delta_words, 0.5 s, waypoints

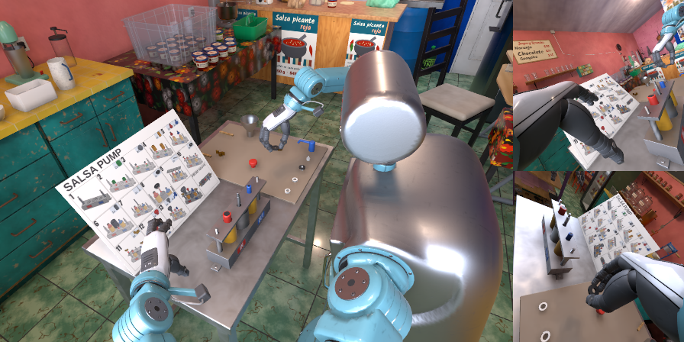R 43 558 802, 1 100 1, -98 1 -21, 18, tips 15 29 124, 21 63 125, 4 61 125. L -197 555 416, 9 77 64, 40 56 -73, 96, tips 15 12 123, 21 -106 124, 4 -106 125. Base. Camera 730, -2 63 77, 100 3 0

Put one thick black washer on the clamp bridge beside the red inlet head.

R left 102 up 34 near 161 tipaway 0 close 15t501504499i500496499m500499500 L right 0 tipaway 0 B500500500
